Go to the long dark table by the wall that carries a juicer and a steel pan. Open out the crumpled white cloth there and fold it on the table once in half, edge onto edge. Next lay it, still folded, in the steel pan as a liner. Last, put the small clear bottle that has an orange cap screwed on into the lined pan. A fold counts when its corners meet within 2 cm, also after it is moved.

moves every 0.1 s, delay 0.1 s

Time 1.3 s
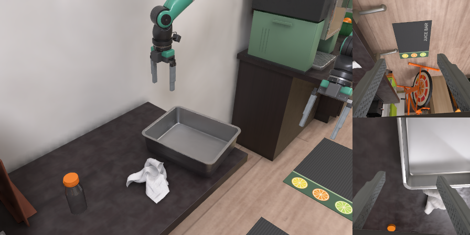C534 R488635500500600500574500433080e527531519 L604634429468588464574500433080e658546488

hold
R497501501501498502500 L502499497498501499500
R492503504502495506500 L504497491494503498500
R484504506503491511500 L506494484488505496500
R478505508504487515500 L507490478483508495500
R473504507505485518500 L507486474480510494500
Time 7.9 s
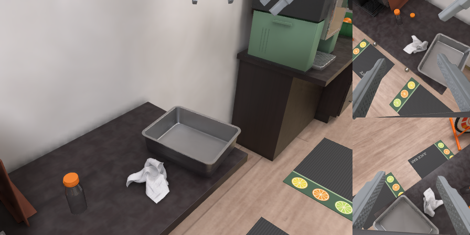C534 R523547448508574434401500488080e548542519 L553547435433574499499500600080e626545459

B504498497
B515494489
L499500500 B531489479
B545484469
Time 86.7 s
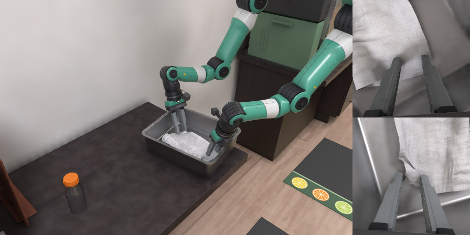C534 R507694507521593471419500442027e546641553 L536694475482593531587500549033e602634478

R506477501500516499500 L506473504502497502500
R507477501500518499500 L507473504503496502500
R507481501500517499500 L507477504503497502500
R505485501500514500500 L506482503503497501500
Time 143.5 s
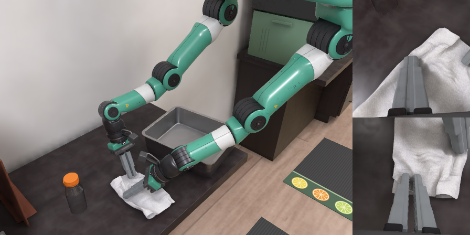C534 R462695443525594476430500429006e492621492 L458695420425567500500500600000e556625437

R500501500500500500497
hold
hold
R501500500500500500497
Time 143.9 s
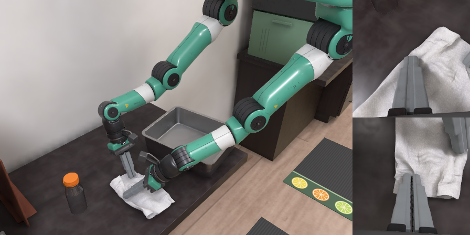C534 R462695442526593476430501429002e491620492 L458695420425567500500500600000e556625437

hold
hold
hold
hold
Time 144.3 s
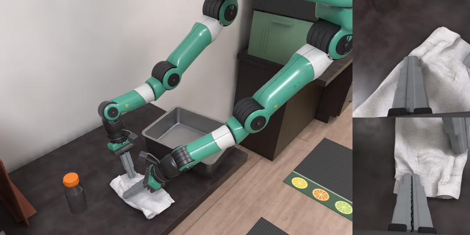C534 R462695442526594476430501429001e492620492 L458695420425567500500500600000e556625437

R500500500
R500499500
R500498500
R500497500
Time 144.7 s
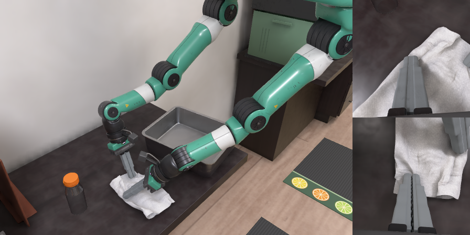C534 R462695442526594476430501429001e492620492 L458695420425567500500500600000e556625437

hold
hold
hold
hold
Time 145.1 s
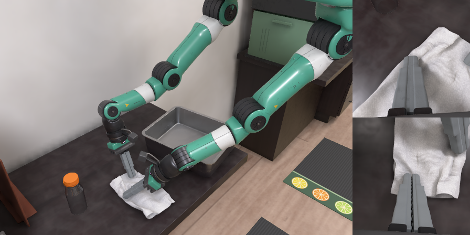C534 R462695442526594476430501429001e492620492 L458695420425567500500500600000e556625437

R500497500 L503497501500500499507
R500493500500500500510 L504490501500501498512
R498487500499502500506 L507479502500502498500
R495483498499506500500 L509470502500504497507
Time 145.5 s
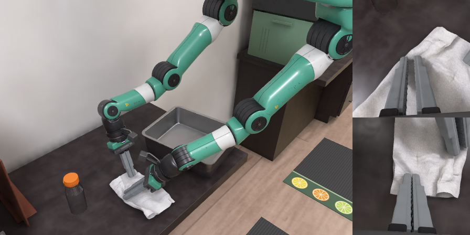C534 R462693442526593476430501429003e492621493 L459693420426567501501500600012e558628438

R490484495499512500497 L514473505500506496500
R486488493499517499500 L518481508499509495506
R483491491498521499500 L521489510499510494500
R481492490497523499500 L522492511499511494507
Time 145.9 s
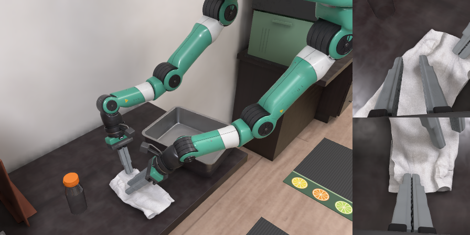C534 R459689441523593472422500438001e492622494 L463686422429570505507500600025e564632439

R481493490497524499500 L521493511499511494500
R481494490497524499500 L520494513500511494504
R481496489497525499500 L512496519500510495500
R482498488497525499500 L504499527500509497503
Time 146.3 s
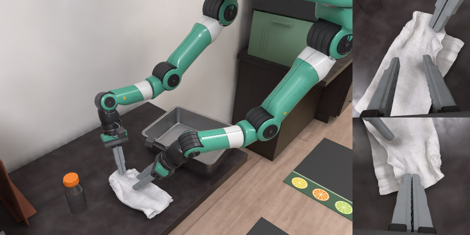C534 R453687438516592464409500459001e492622495 L470684425435575512519500598036e567634439

R484501487496524499500 L492503538500507499500
R487503487496523499500 L483505546501505501500
R490503489496520499500 L480505544501504502500
R492503491496516500500 L481505538
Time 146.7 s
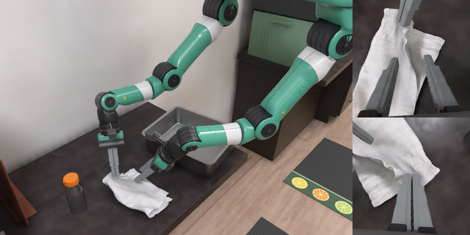C534 R448687434507590458401500484001e492623495 L468684437437576517526500597039e564634443

R495502494497511500500 L488503524
hold
R499500498
L499500501
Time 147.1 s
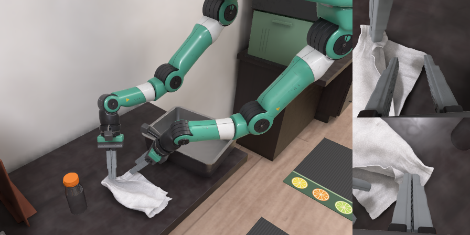C534 R447687432502589455400500495001e494624495 L464685444436575518528500596039e562633445

hold
hold
R501499502500497500500 L504498497499503499500
R503498503501494500500 L509496494498507497497
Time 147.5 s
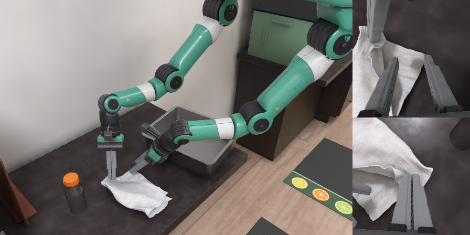C534 R447687432502589454400500496001e494624495 L464685444436575519528500596039e562632445

R506497506501490500500 L517493489497512494500
R508496508500487500500 L523491485496516491500
R511496511500483499500 L529491480496518489500
R513496513500480499500 L532494477495519489497
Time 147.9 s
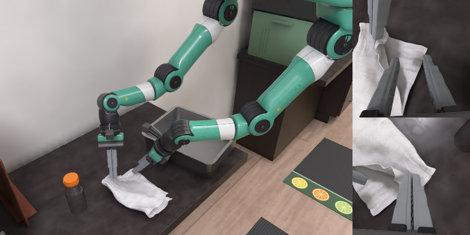C534 R448687433505589455401500487001e493624496 L468684442442578522537501593036e562632443

R515498515500478499500 L535499473495518489500
R517500516500478500500 L535503471495517491497
R517502517501477500500 L535507471495515492500
R517505517501477500500 L532511473496513493497
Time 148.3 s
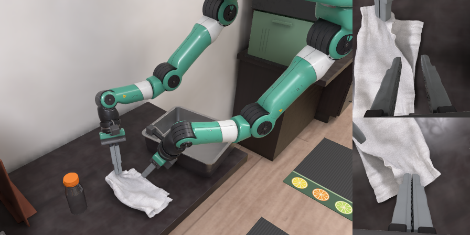C534 R452686438515589457406500466001e492624497 L478682434456585528554501584030e561630438

R517507516502477501500 L526513478497511495500
R516509515503478502500 L518514483498509497497
R514510513504480502500 L512513489499506498500
R511509511504484502500 L508510493499504499497
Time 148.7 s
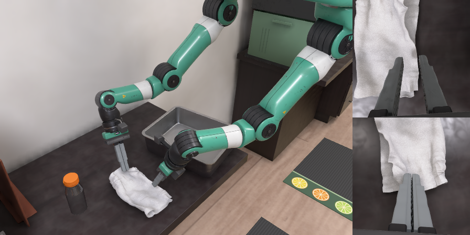C534 R458688443524590465418500443001e492624498 L487687426465589530565500576024e562629433

L504507496
hold
R501501502500498500500 L501502499
hold
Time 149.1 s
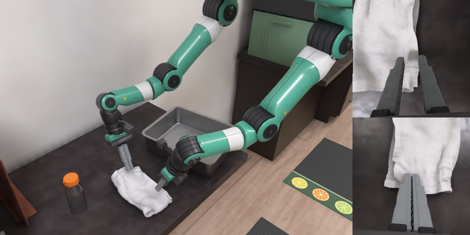C534 R460690445527592470425500434001e492624497 L488689425466589531567500574021e563629432

R500500500
hold
L500500499500500500503
L502500493501501502500
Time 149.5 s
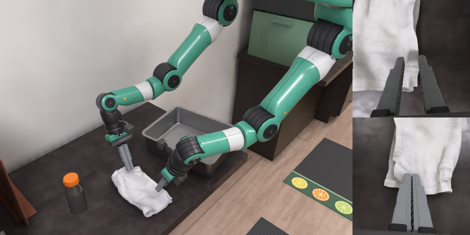C534 R460690445527591470425500433001e492624497 L488689425466589530567500574021e563629432

L503500485503501503507
L505502474505500506500
L505506467507500507500
L504513469507500507500
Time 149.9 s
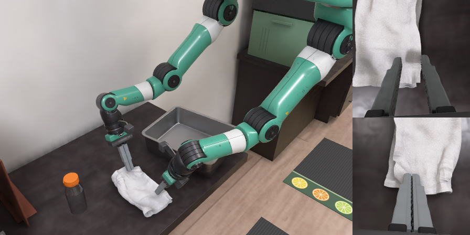C534 R460690445527591470425500433001e492624497 L489689420463587534568500574029e563628428

L502518475506500506500
L501518484
L501515492
R502501502
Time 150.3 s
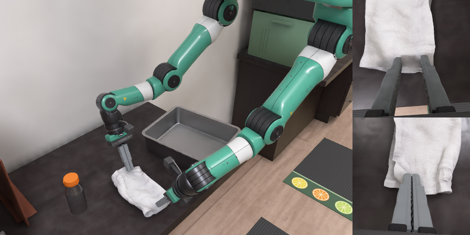C534 R460690445527591470425500433001e492624497 L490694412458582539568500574029e561622421

R503501504 L500505499
R505502508
R507502510
R509503512
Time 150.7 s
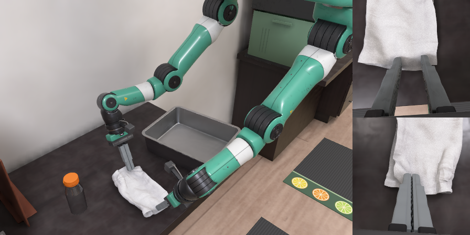C534 R461690447527591470425500433001e494626498 L490695412458582539568499574029e561621420

R509503512
R509504512
R508504511
R507505509
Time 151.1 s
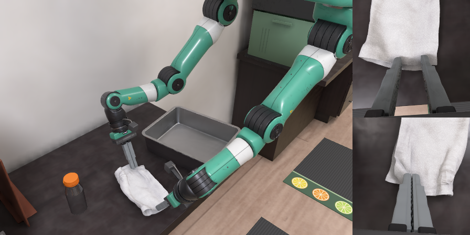C534 R464691450527591470425500433001e497630501 L490695412458582540568499574029e561620420

R505504507
hold
R501501502
hold
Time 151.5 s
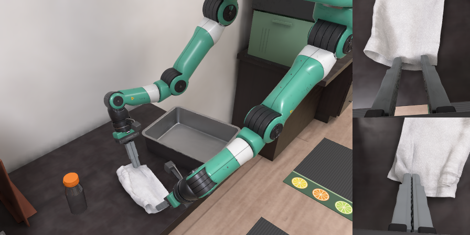C534 R465692452527591470425500433001e498632503 L490695412458582540568499574029e561620420

hold
R501502501
R501504500
R501507500
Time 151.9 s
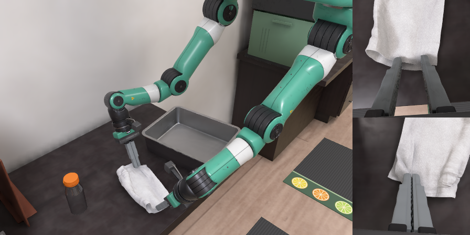C534 R465693452527591470425500433001e499632503 L490695412458582540568499574029e561620420

R501509499
R498508497
R494506494
R491503491
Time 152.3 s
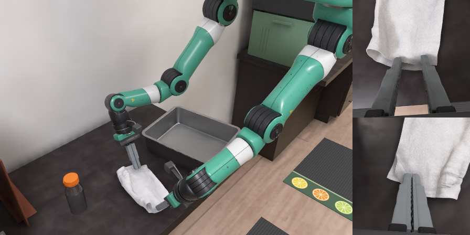C534 R465695452527591470425500433001e498631502 L490695412458582540568499574029e561620420

R489502490
R490502491
R492502493500500500510
R495500496500500500508 L501501500
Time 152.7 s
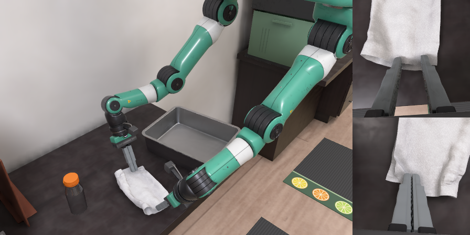C534 R462695449527591470425500433001e494627499 L490695412458582539568499574029e561620420

R498499498500500500513 L501499500
R500498499 L501497501
R501497500500500500512 L500495501
R501495500 L500493503499500499500
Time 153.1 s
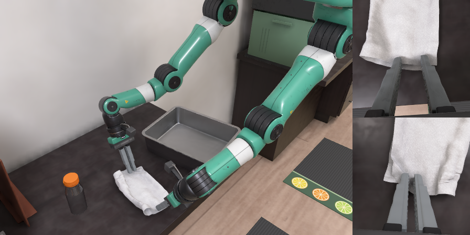C534 R461695449528591470425501433018e493626499 L490695412458582539568500574029e562622421

R501493501500500501511 L500491505498500498503
R502491504500498501500 L501489510496500497503
R504490506500496500510 L501488514495501495504
R505490508500492500500 L500489519494502495500
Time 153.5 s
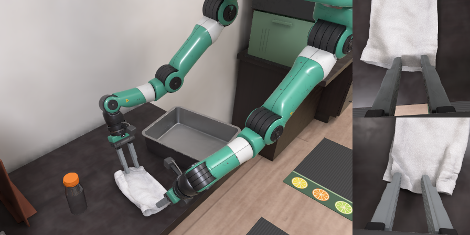C534 R462693449527592470426500433038e494627500 L490692414460584537568500574033e563626424

R506492509500489499505 L499491521495503494500
R505494508500488500500 L498494520495502495500
R505496507500490500500 L498497516496502496500
R503498505500493500500 L499498511
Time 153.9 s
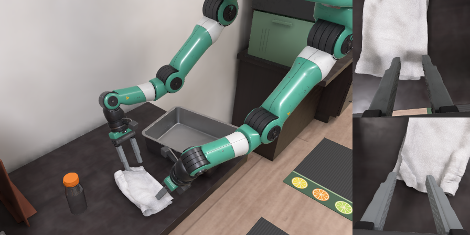C534 R463690452530591473434500425046e494627500 L490689420465588533569500572033e563628429

R502499503 L499499505
hold
hold
hold
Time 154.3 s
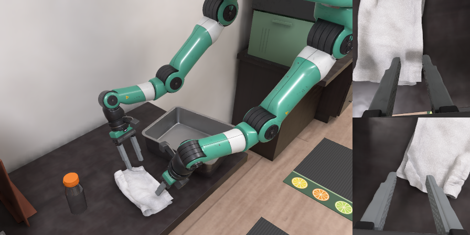C534 R464690453532591475437500422046e494627500 L490689422467589532570501571033e562628430

R502502501499497501500
R505503501498494503497
R509506503497489505500
R512509503496486507500 L500500500500500499500
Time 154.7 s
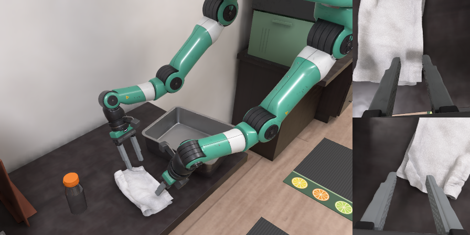C534 R465690453531592475440498420043e496629501 L489689422467589532570501571033e562628430

R511512503496487506500
R508513502
R504512501
R501510500499498501497
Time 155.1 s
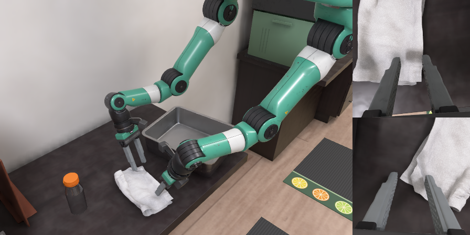C534 R468693454529592475450492414043e499632502 L490689422468589532570500571033e562628430

R500506499
R499503497500500500497
R498502496
R497501494500500500497
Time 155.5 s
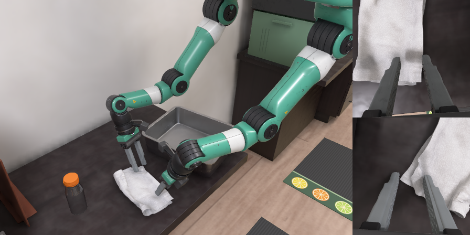C534 R468695454529592475451492413037e499632502 L490689422468589532570500571033e562628430

R496501493 L500500499
R495501492499500501497
R497501494
R498501495499501501497
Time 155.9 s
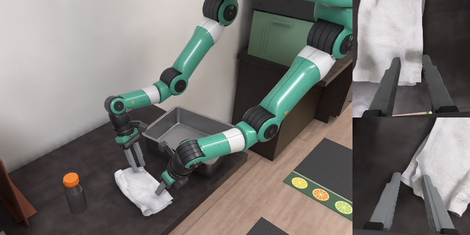C534 R467696453529592476451493413033e498630500 L489689422468589532570500571033e562628430

hold
R499501497499500501497
hold
R500501499499500500497
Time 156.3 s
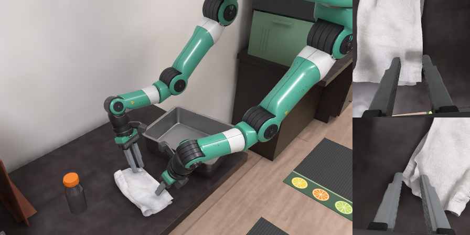C534 R467696452529593475451492413027e498630500 L489689422468589532570500571033e562628430

hold
R500501499500500500497
hold
R501501499500500500497
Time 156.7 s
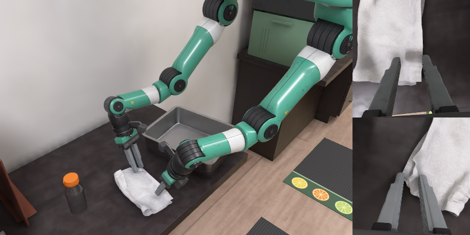C534 R467696452529592475451492413022e497630500 L489689422468589532570500571033e562628430

hold
R501501500500500500497
hold
R501501501500500500497
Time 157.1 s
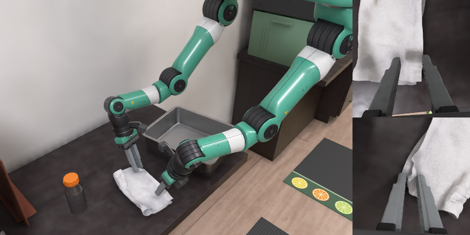C534 R467696451528592475451491413016e497630500 L489689422468589532570500571033e562628430

R501501500
R501501500500500500497
hold
R501501500500500499497
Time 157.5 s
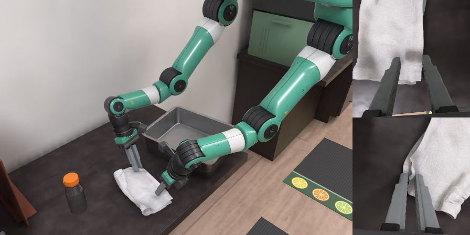C534 R466696451528593475451491413011e498630500 L489689422468589532570500571033e562628430

hold
R501501501501501499497
hold
R501501501501500500500
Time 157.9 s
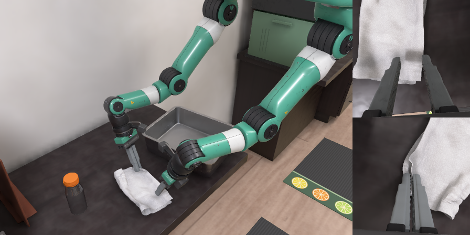C534 R466695451529592474451491413003e497630500 L489689422468589532570500571033e562628430

hold
hold
R500500501500500500507
R500498501500500500510 L500500501
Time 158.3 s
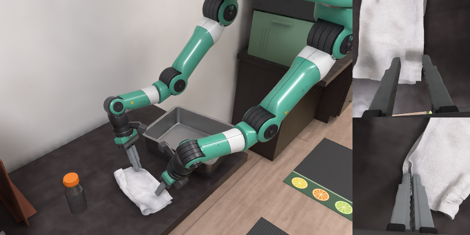C534 R467695451529592475451491413003e497630500 L489689422468589532570500571033e562628430

R500498501500500500506 L499499503
R500497500500500500503 L497498506
R500497500 L496497508
R500496500500500500512 L495497509501500501503
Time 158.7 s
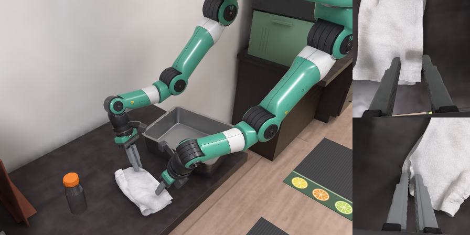C534 R467695451529592475451491413009e497630500 L489689422468589532570500571033e562628430

R500495501502500499500 L494496512502498502500
R499494501503501498510 L492496516504496505506
R498492503505501497500 L489494524507493508500
R496490504506501496510 L486494531510490510500
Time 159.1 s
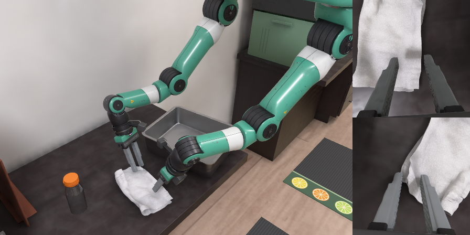C534 R466693452529593476451493413031e496629499 L487687426465588533568500573040e563630433

R495489506505503496500 L483494536511488512500
R494489507503506496506 L483496536510487512500
R494491508501507496500 L485497532508489510500
R495494507499507497500 L489498525506491508500
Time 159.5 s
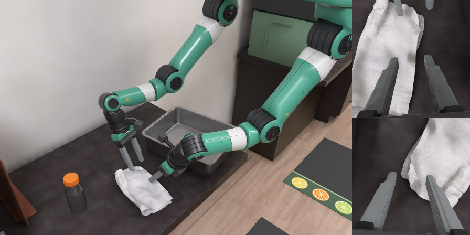C534 R465690453533592480448500415047e494626499 L482686437450579536559500581040e569635438

R496496504 L492499516
L496499508502497503500
L498500503
hold
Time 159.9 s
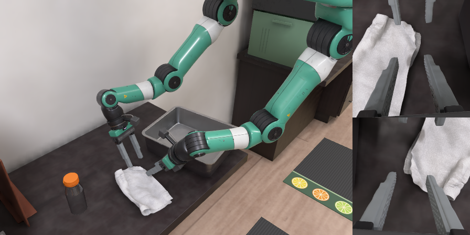C534 R464689455534591477444500417047e493626500 L480685442444575536554500584040e571637441

hold
hold
R503500498501502500497 L503501493498503498497
R506499495501504501500 L507503485496506495500
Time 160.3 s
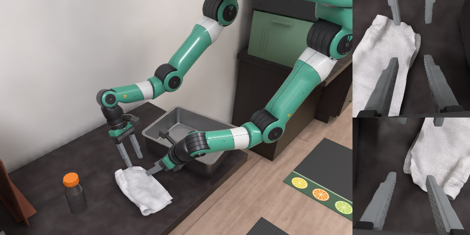C534 R464689455533591477443500418047e493626500 L480685442444574536554499584040e571637441

R511499490501508501500 L512506474493510492500
R513500487501510501497 L516509466491513489500
R514502487503511501500 L517512464491514489497
R512504488504511501497 L516513467491513489500
